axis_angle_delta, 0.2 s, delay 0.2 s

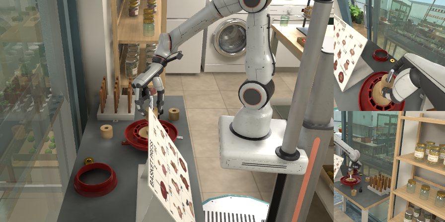R 474 9 165, -20 30 -93, 84 55 -1, 27, tips 21 34 176, 22 100 178, 9 64 89, -14 61 80, -31 60 72. Base. Camera 306 1253 870, 7 -87 -49, -100 -10 2

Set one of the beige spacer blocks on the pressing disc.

position: 0.0 -0.1 -4.9; rotation: -0.48 -0.79 -0.37 0.5; gripper: 1.1; thumb: 0.2 1.8 -0.4; index: 0.2 -1.7 -0.4; middle: 0.0 0.0 0.0; ring: 0.0 0.0 0.0; little: 0.0 0.0 0.0
base: 0.0 0.0 0.0
